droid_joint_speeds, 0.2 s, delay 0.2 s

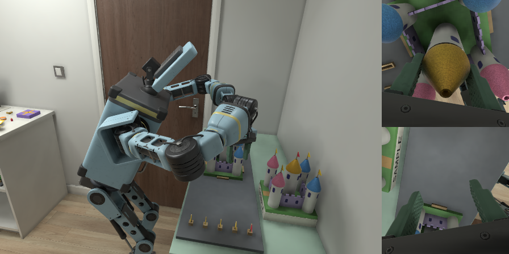R joints 131 53 -85 103 105 -105 -60, 474 -286 1111, 0 1 -100, -93 -37 -1, 64. L joints 133 12 -99 88 -72 87 33, 484 8 1038, -1 1 -100, -65 -76 0, 57. Torso joints 427. Base. Camera 258 -1063 1570, 4 92 -40, 100 -2 5

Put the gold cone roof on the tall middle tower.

[0.00, 0.00, 0.00, 0.00, 0.00, 0.00, 0.00, 0.42, 0.00, 0.00, 0.00, 0.01, 0.00, -0.01, 0.01, 0.52, 0.000, 0.000, 0.000, 0.00]
